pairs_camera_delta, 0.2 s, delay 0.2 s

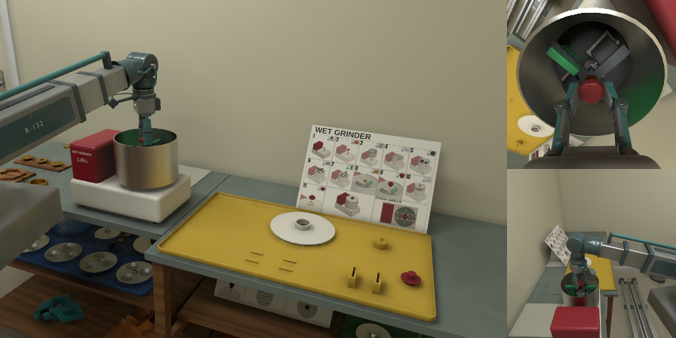R -337 -95 1313, -5 93 37, -46 -35 82, 38. Base. Camera 654, 5 -93 -37

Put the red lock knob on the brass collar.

position x=+0 y=+1 z=+0 rotation rx=-2.7 ry=+52.0 rz=+20.8 grip=-38
